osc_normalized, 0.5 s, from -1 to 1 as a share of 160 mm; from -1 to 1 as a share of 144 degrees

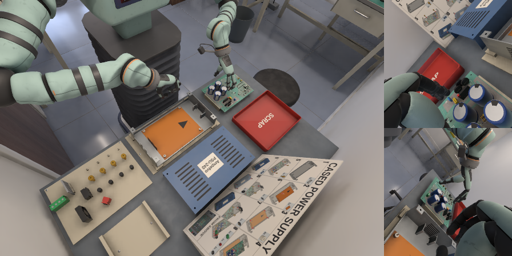R 343 -79 152, 17 10 -98, 15 98 13, 10, tips 14 23 90, 14 55 92, 5 37 62. L 380 174 86, 1 -1 -100, -100 5 -1, 80, tips 13 8 104, 18 -83 106, 3 -87 105. Base. Camera 699 -352 731, -31 37 -88, 65 75 8

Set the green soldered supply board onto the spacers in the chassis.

[0.095, -0.708, 0.002, 0.070, 0.089, -0.124, 0.74, 0.000, 0.000, 0.000, 0.000, 0.000, 0.000, 0.000, 0.000, 0.000, -0.001, -0.005, 0.001, 0.001, 0.000, 0.000, -0.99, 0.000, 0.000, 0.000, 0.000, 0.000, 0.000, 0.000, 0.000, 0.000, 0.000, 0.000, 0.000]
